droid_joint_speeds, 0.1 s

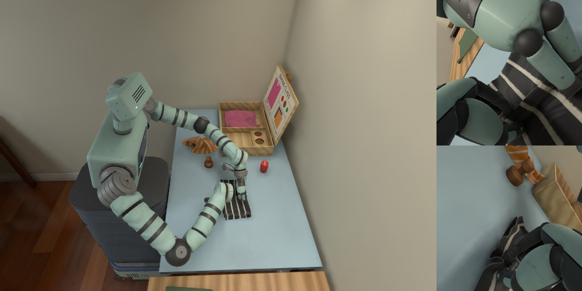R joints 53 43 -47 105 92 -73 -12, 479 -64 13, 13 0 -99, 5 100 0, 1, tips 11 35 102, 17 47 104, 4 49 104. L joints 73 22 -58 70 94 -64 -22, 562 -64 13, 17 0 -98, -2 100 0, 1, tips 14 -35 103, 18 -48 104, 4 -49 104. Torso joints 188. Base. Camera 411 -762 1042, 3 72 -70, 100 -3 2

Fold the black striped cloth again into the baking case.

[0.02, 0.05, 0.01, 0.07, 0.04, -0.02, 0.05, 1.00, 0.000, 0.000, 0.000, 0.000, 0.000, 0.000, 0.000, 0.000, 0.000, 0.03, 0.03, 0.01, 0.05, 0.01, -0.03, 0.06, 1.00, 0.000, 0.000, 0.000, 0.000, 0.000, 0.000, 0.000, 0.000, 0.000, 0.000, 0.000, 0.000, 0.00]
